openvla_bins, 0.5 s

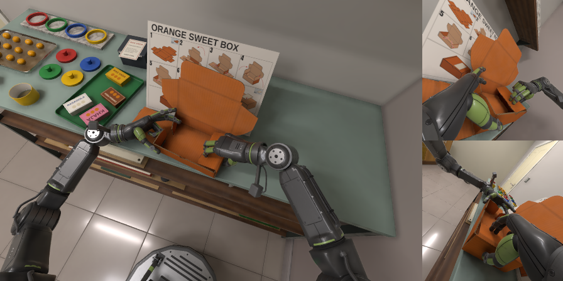R 18 57 639, -32 31 90, -84 -53 -11, 53, tips 15 13 124, 24 80 125, 6 81 126, -10 40 66, -21 39 59. L -152 -9 651, 86 50 -7, -50 83 -23, 96, tips 7 3 123, 27 -143 97, 0 -121 125, -10 -37 59, -21 -38 54. Base. Camera 1510, 6 -46 -89

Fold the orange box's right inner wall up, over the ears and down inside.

130 134 136 101 174 100 86 128 134 127 128 125 128 128 123 127 128 128 127 128 128 127 128 128 128 128 128 128 255 128 128 128 128 128 128 128 128 128 128 128 128 128 128 128 128 128 128
